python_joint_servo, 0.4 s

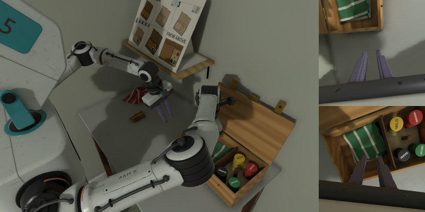R joints 109 23 -117 69 -72 72 67, 605 -172 145, 14 1 -99, -43 -90 -7, 30. L joints 105 19 -103 85 95 -73 -20, 550 36 160, 23 -10 -97, -97 -8 -22, 25. Torso joints 321. Base. Camera 143 -538 818, 41 65 -64, 82 -58 -5
right.servo_j([1.899, 0.408, -2.044, 1.208, -1.248, 1.264, 1.162])
right.gripper.move(0.030)
left.servo_j([1.830, 0.324, -1.792, 1.480, 1.658, -1.271, -0.355])
left.gripper.move(0.025)
torso.move(0.321)
base.move(0.000, 0.000, 0.000)

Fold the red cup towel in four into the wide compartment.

right.servo_j([1.895, 0.430, -1.999, 1.216, -1.215, 1.315, 0.944])
right.gripper.move(0.027)
left.servo_j([1.856, 0.430, -1.814, 1.543, 1.679, -1.405, -0.370])
